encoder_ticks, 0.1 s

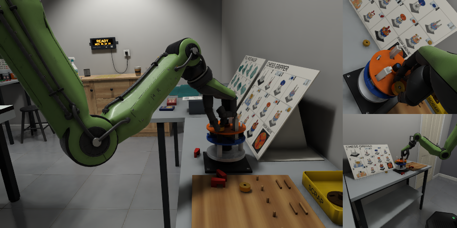R joints 13 11 113 -90 11, 524 -239 133, -1 -7 -100, 98 -20 0, 5, tips 2 33 123, 23 60 125, 6 44 76, -10 40 67. Torso joints 765. Base. Camera 52 -676 352, 56 78 -27, 80 -59 -5
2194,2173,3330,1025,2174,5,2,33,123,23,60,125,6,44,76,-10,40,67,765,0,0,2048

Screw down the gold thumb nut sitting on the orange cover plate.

2193,2176,3333,1022,2176,0,18,40,122,18,53,122,6,45,76,-10,40,67,765,0,0,2048
